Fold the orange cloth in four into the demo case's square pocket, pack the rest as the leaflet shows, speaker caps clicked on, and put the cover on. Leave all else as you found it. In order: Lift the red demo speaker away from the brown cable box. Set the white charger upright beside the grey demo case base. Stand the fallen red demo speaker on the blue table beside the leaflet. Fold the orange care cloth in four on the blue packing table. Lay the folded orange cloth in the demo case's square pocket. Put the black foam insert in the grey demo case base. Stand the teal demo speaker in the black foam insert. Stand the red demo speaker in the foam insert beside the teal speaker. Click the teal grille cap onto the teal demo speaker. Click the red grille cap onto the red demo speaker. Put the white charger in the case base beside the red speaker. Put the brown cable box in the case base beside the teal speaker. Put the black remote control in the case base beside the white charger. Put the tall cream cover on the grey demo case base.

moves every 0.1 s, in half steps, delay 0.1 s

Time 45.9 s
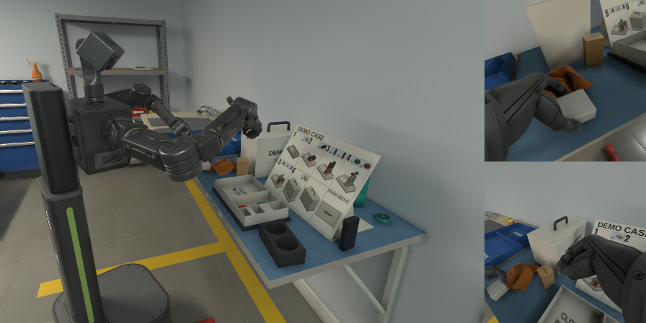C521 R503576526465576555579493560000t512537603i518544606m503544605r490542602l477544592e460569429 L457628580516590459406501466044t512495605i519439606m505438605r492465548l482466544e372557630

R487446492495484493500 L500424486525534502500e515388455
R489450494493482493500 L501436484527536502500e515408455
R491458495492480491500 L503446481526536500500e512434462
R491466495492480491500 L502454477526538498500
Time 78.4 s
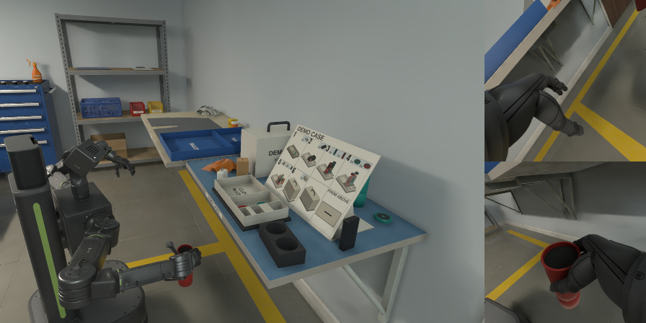C521 R448695488451564559577500564052t511505605i517569605m503570605r490568602l477565592e387661413 L340674635518598500402518501071t513503604i520419606m505419606r491466556l482467550e247671619

Rt505548485
R498496500 L500496500
R498490500e500492500 L500490500e500490498
R500480500e500482500 L500482500e500482498
R500472500e500472500 L500474500e498470498
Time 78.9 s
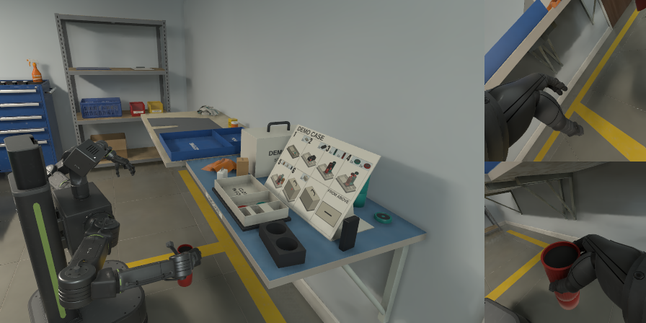C521 R448694488451564559577500564052t513505605i517569605m503570605r490568602l477565592e387660413 L340673635518598500402518501071t513503604i520419606m505419606r491466556l482467550e248671619

R500466500e500466500 L498468500e500466498
R500458500e500458500 L498458500e500460498
R500450498e500452500 L498450500e502454500
R500442498e498446500 L500444500e500446502
